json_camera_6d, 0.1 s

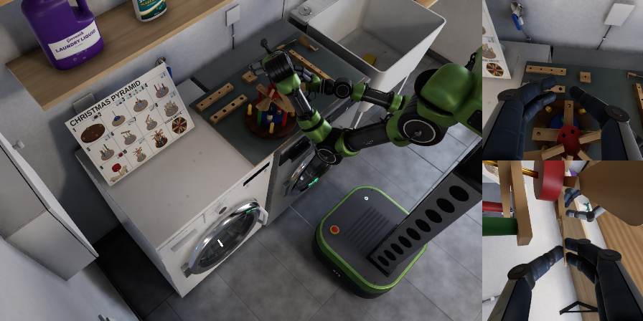R 187 -349 1541, -85 -30 -43, 50 -18 -85, 0, tips 0 -5 145, 12 9 146, -12 9 146. L 60 -353 1439, -49 -9 86, 73 -58 36, 17, tips 0 18 145, 12 -17 147, -12 -16 147. Base. Camera 2198, 1 -51 -86
{"right": {"position": [0.187, -0.349, 1.541], "rotation": [-0.178, 0.937, -0.302, 0.497, -0.179, -0.849], "gripper": 0.000, "thumb": [0.000, -0.005, 0.145], "index": [0.012, 0.009, 0.146], "middle": [-0.012, 0.009, 0.146]}, "left": {"position": [0.060, -0.353, 1.439], "rotation": [-0.470, -0.810, -0.351, 0.731, -0.580, 0.359], "gripper": 0.017, "thumb": [0.000, 0.018, 0.145], "index": [0.012, -0.017, 0.147], "middle": [-0.012, -0.016, 0.147]}, "base": [0.000, 0.000, 0.000]}

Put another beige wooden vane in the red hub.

{"right": {"position": [0.194, -0.345, 1.537], "rotation": [-0.258, 0.921, -0.291, 0.479, -0.140, -0.867], "gripper": 0.000, "thumb": [0.000, 0.009, 0.138], "index": [0.012, -0.003, 0.140], "middle": [-0.012, -0.005, 0.140]}, "left": {"position": [0.060, -0.352, 1.439], "rotation": [-0.469, -0.811, -0.351, 0.731, -0.579, 0.360], "gripper": 0.017, "thumb": [0.000, 0.018, 0.145], "index": [0.012, -0.017, 0.147], "middle": [-0.012, -0.016, 0.147]}, "base": [0.000, 0.000, 0.000]}
